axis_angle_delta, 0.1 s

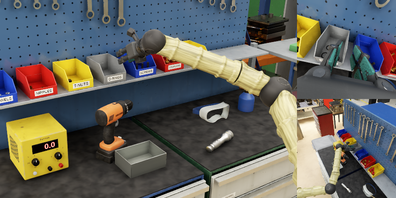R 793 -789 369, 61 -63 -48, -72 -70 0, 34. Camera 383 798 877, 18 -90 -39, -98 -20 2

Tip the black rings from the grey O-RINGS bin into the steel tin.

position: 1.0 -1.2 -1.2; rotation: 0.33 0.03 0.94 0.5
